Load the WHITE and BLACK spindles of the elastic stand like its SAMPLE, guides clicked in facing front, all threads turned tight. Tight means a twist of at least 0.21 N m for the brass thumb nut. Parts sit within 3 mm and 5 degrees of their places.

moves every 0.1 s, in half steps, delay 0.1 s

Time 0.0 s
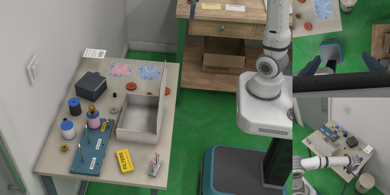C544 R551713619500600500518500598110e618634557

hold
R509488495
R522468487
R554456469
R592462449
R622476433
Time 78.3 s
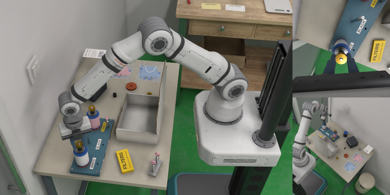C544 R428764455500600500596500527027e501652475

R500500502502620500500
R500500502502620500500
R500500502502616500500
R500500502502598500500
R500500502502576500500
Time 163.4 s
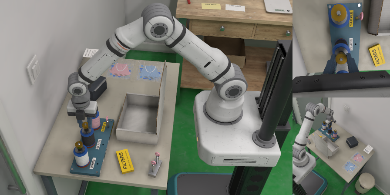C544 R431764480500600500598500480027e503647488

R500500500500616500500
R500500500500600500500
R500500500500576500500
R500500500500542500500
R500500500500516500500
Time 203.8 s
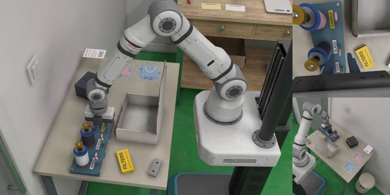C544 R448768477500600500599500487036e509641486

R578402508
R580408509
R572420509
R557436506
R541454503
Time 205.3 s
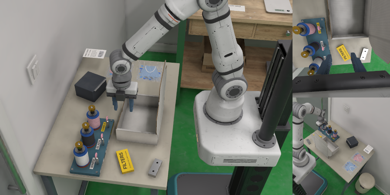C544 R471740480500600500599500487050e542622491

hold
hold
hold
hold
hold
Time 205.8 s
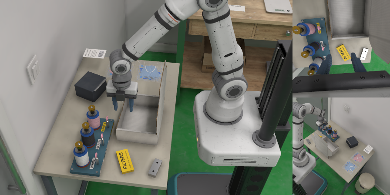C544 R471740480500600500599500487050e542622491

done
